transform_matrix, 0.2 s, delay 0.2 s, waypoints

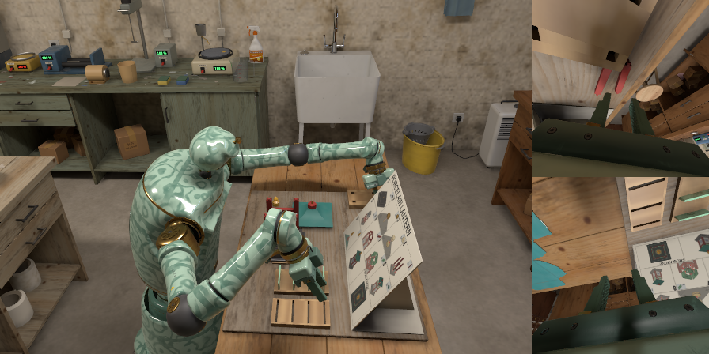R 564 -391 1034, 47 -1 -88, -5 100 -4, 40. L 776 198 885, 31 -39 -86, 94 25 23, 33. Base. Camera 581 -1159 1839, -15 83 -53, 99 15 -4
right matrix: -0.882 -0.053 0.468 0.564 -0.063 0.998 -0.007 -0.391 -0.467 -0.036 -0.884 1.034; gripper: 0.040
left matrix: -0.123 0.941 0.315 0.776 0.886 0.247 -0.392 0.198 -0.447 0.231 -0.864 0.885; gripper: 0.033
base: 0.000 0.000 0.000

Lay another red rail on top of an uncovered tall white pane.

right matrix: -0.885 -0.049 0.463 0.563 -0.059 0.998 -0.008 -0.390 -0.461 -0.034 -0.887 1.034
left matrix: -0.120 0.938 0.326 0.779 0.884 0.251 -0.395 0.198 -0.452 0.241 -0.859 0.878
